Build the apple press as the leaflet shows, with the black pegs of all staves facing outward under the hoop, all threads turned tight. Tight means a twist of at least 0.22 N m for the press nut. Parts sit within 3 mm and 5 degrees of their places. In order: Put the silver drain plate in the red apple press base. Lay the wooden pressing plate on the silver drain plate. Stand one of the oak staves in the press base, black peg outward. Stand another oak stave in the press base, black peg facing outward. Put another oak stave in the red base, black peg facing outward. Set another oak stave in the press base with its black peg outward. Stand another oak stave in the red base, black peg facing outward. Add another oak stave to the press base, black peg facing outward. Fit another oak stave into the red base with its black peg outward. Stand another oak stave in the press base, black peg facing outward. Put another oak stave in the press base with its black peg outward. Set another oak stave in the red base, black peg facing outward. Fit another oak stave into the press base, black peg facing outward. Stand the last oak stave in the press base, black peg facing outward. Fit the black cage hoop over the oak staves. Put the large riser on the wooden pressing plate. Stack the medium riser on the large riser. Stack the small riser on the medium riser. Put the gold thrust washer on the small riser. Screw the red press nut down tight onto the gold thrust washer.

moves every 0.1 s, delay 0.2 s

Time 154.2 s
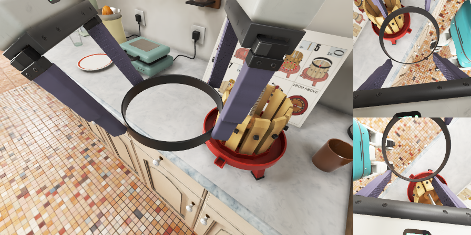C546 R513551302487599501508501600115e593512285 L476552304547588497494500400116e382517278 E501546

R489498500501499505500 B500500429
L510498497 B500500435
B500500442
B500500451
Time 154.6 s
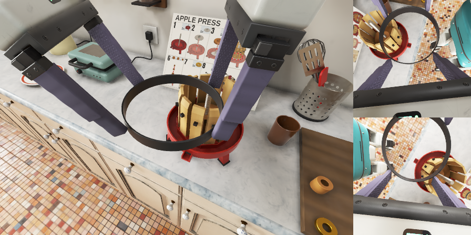C546 R514551302487599501509501600115e590512288 L476552304547588497493500400116e381517275 E501546

B500500462
R488497500 B500500474
L509498497 B500500486
R487497500
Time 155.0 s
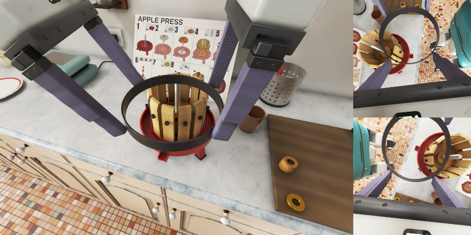C546 R514551301487599501509501600115e590512288 L476552304547588497493500400116e380517275 E501546

L509498498
hold
hold
hold
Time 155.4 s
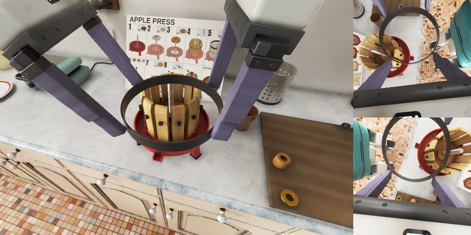C546 R513551301487599501509501600115e590512289 L476552304547588497493500400116e380517275 E501546

E492500
E468502
E438504
E415505
E412505
